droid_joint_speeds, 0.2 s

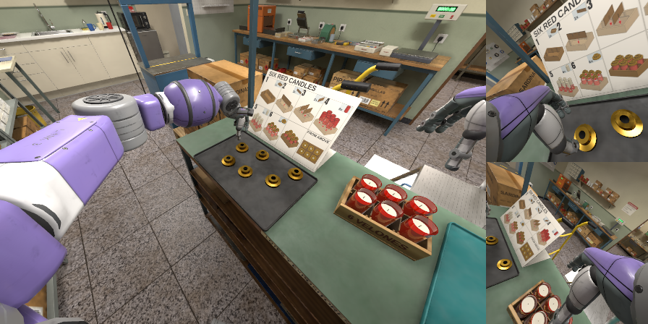R joints 119 66 -79 115 -107 82 -130, 497 -253 307, 0 0 -100, 100 0 0, 96, tips 15 -12 123, 21 106 124, 4 106 125, -13 107 122. L joints 100 35 -89 64 62 -50 39, 683 217 96, 0 -1 -100, -100 0 0, 51, tips 15 -14 124, 24 -79 126, 6 -80 125, -10 -40 66. Torso joints 477. Base. Camera 139 26 508, 66 23 -72, 32 -95 0

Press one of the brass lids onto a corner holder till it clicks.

[0.00, 0.00, 0.00, 0.00, 0.00, 0.00, 0.00, 0.00, 0.000, 0.000, 0.000, 0.000, 0.000, 0.000, 0.000, 0.000, 0.000, 0.000, 0.000, 0.000, -0.28, -0.14, 0.01, -0.28, -0.13, 0.28, -0.01, 0.46, 0.000, 0.000, 0.000, 0.000, 0.000, 0.000, 0.000, 0.000, 0.000, 0.000, 0.000, 0.000, 0.000, 0.000, 0.000, 0.00]
